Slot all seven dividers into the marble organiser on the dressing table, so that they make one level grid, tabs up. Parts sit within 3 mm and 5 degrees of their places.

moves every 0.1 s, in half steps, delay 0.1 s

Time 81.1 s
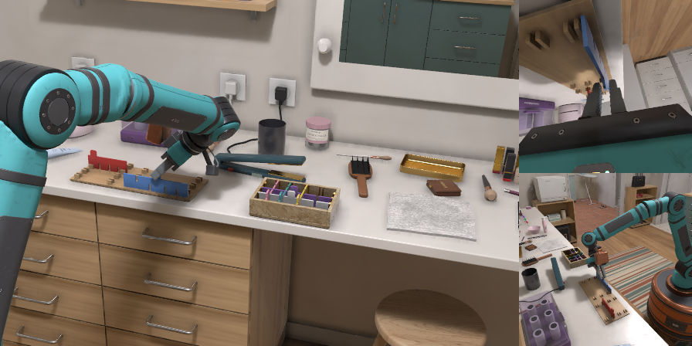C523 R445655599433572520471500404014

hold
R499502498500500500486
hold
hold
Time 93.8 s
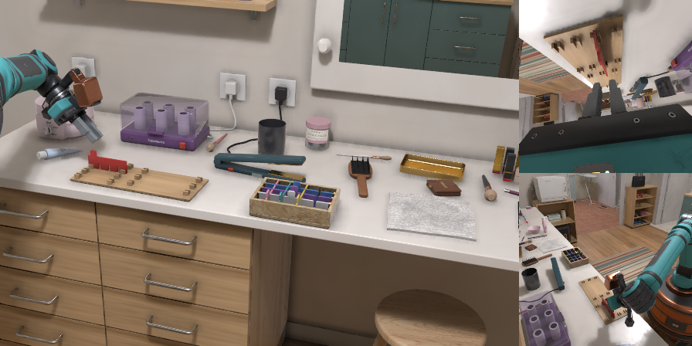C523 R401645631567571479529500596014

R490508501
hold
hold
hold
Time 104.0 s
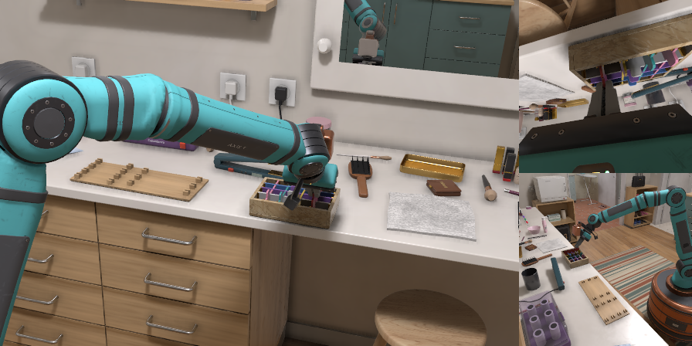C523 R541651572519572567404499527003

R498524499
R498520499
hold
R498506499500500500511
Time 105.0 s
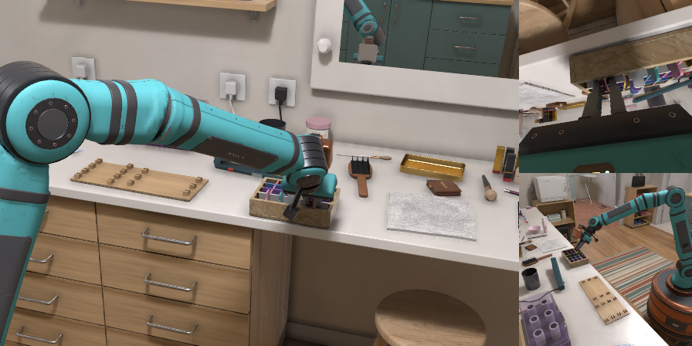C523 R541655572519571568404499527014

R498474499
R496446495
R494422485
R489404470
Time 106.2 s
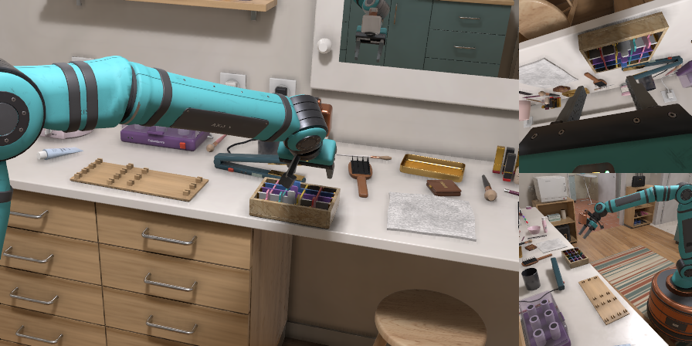C523 R538632560519571568404499527070

hold
hold
hold
hold
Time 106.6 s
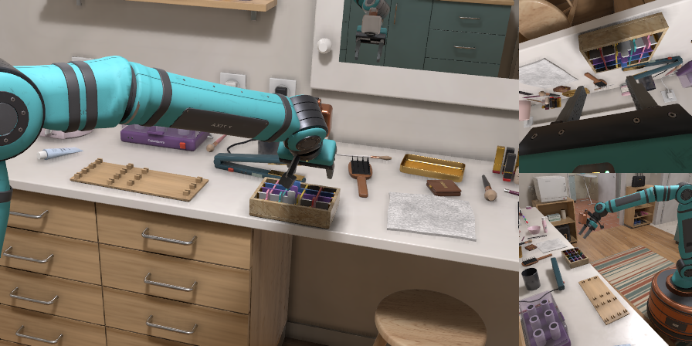C523 R538632560519571568404499527070

hold
hold
hold
hold
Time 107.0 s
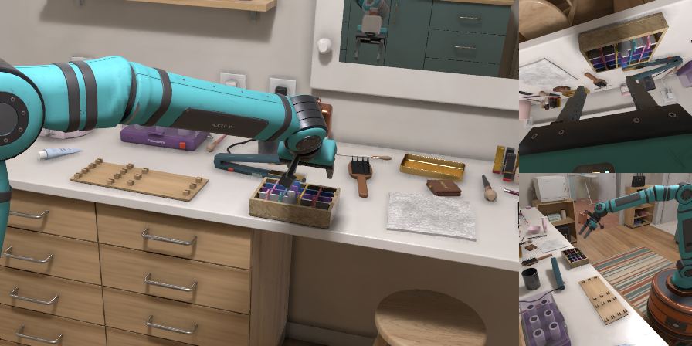C523 R538632560519571568404499527070

done
